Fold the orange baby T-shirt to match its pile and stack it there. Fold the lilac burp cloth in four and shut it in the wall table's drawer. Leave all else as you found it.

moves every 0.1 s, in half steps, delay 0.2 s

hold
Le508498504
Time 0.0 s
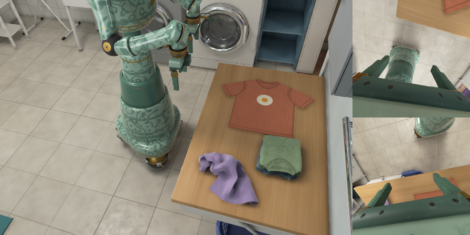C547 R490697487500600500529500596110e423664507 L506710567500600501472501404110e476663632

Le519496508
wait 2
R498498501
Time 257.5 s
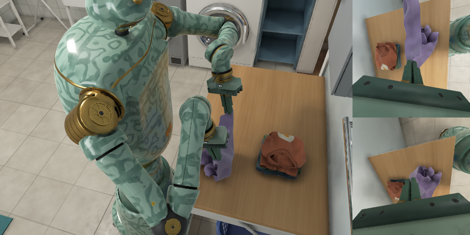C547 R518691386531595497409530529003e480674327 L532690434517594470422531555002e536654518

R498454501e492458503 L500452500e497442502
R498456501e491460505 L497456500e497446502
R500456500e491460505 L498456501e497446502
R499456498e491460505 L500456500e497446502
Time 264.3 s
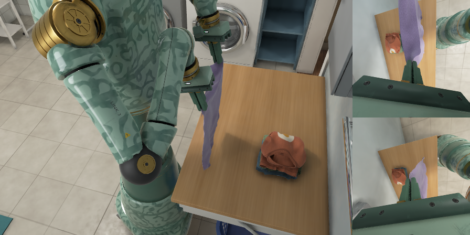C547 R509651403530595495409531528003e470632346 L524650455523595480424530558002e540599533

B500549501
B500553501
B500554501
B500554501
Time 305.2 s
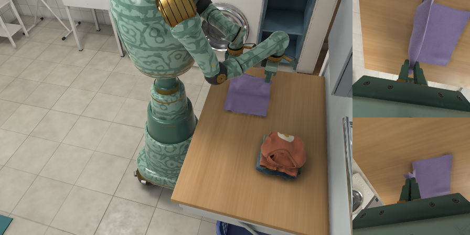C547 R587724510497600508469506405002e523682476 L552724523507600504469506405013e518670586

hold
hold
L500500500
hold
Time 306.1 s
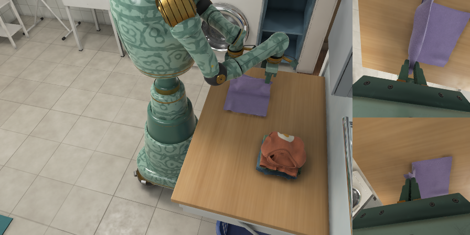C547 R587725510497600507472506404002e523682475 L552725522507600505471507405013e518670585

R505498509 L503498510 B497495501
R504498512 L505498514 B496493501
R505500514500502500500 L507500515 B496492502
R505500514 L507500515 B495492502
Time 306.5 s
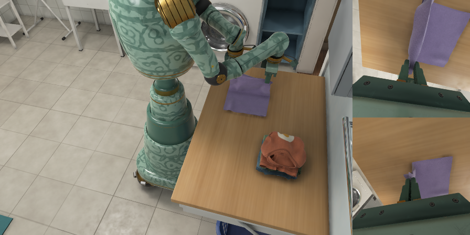C547 R587725510497600507472506404002e523682475 L552725522507600505471507404013e517670584

R506498518 L506500518 B494491502
R506498521 L506498521500502500500 B494489502
R507500522 L507500522 B493488502
R510500520 L510500523 B493488502
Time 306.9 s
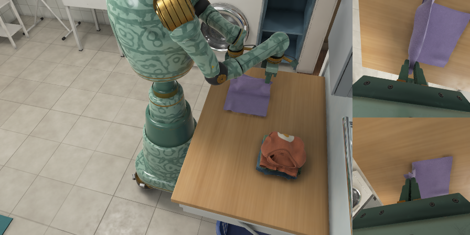C547 R587725510497600507472506404002e524681474 L552725522507600505471507404013e515670584

R510498523502502499500 L508500524 B492488503
R508498527 L508500527 B492487503
R508498527 L509500528500502500500 B492486503
R511500524 L511498527 B492485502
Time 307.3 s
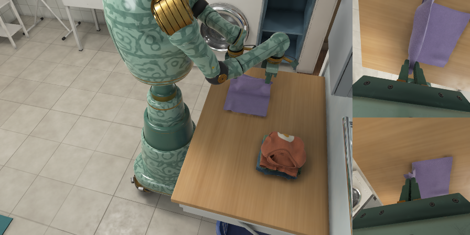C547 R587725510497600508472507404002e524679473 L552725523507600505472507404013e513670582

R511500527500502500500 L514500527 B491485503
R511498527 L512500529 B491485503
R509498528e515486516 L510500530 B491485503
R511500527 L510498530500502500500 B491485503
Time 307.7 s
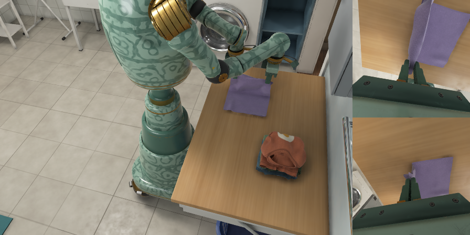C547 R587725510497600508472507404002e524676472 L552725522507600505472507404013e510670580

R511500527 L511500527 B491485503
R511498527500502500500 L511500527 B491486503
R510498525 L509500528 B491486503
R508498527 L509498528500502500500 B492486503
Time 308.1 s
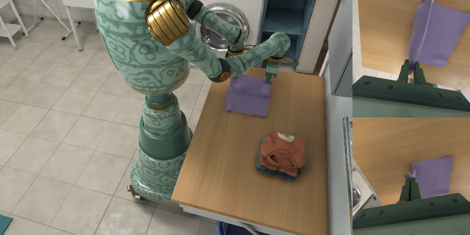C547 R587725510497600508472507404002e525673470 L552725522507600505472507404013e507669578

R508500524 L510500525 B492486502
R510500523502502499500 L510500523 B492487502
R509498521 L508500524 B493488502
R507498522 L507498522 B494489503
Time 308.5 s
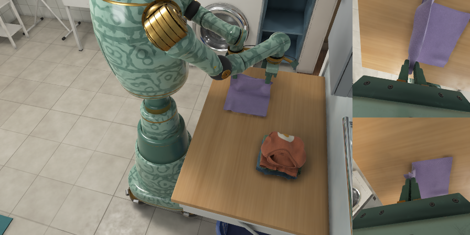C547 R587725509497600508472507404002e525669469 L552725522507600505471507404013e504668576

R509498521 L509500521500502500500 B494489502
R508500517 L508500519 B494490502
R505498514500502500500 L505498516 B494491502
R504498515 L504498515 B495492502
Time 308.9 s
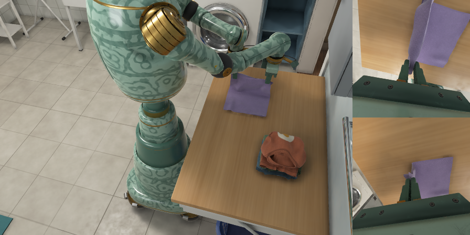C547 R587725509497600508472507404002e526666467 L552725522507600505471507404013e502667574

R505498514 L504500512 B496494501
R503500510 L506500511 B497495501
R503500508 L505500509 B498496501
R502498506 B498497501
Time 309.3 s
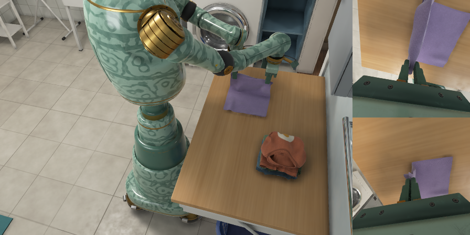C547 R587725510497600508472507404002e527663467 L552725522507600505472507404013e500667572

L500498503
hold
hold
hold
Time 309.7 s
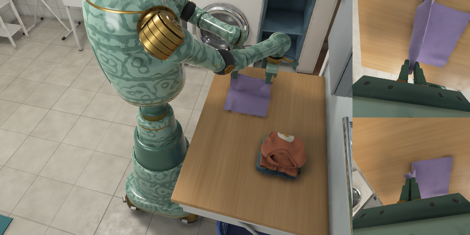C547 R587725510497600508472507404002e527662467 L552725522507600505472507404013e499667572

L500500500
hold
hold
R497502492503500500500 L497502492502500499500
R496506485506500498500 L495506484506500498500
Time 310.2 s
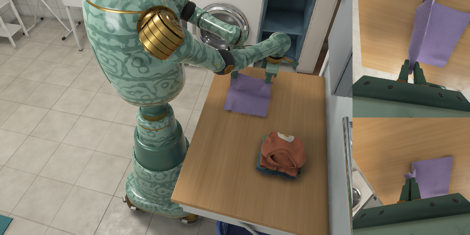C547 R587725510497600508472507404002e527662467 L552725522507600505472507404013e499667572

R493510478509500498500 L493508478509500498500
R492510476510500497500 L490510475510500497500
R492514473510500497500 L490514475512500496500
R491516472512500496500 L489516473512502496500
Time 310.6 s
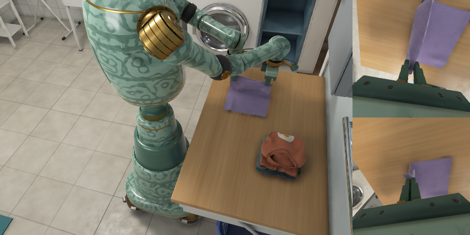C547 R586726506498599514472513405002e523668463 L551726518508599511472512405013e500668568

R491520472512502496500 L490518470512502496500
R491522469512502496500 L488520469512500496500
R491522472513500497500 L491522472512500496500
R492524473512500496500 L490524475512500496500
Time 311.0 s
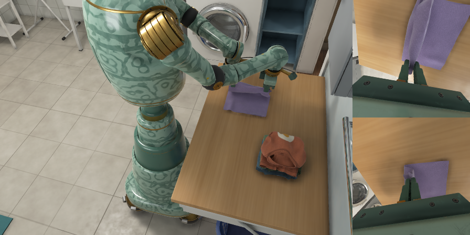C547 R584731500501597522472522407002e517675458 L549731512511597519472522406013e501669560

R493522478510500497500 L493522478509500495500
R494520482509500498500 L494520482508500497500
R495518486508500497500 L495518484508500497495
R496516488506500498500 L495514486506500498495
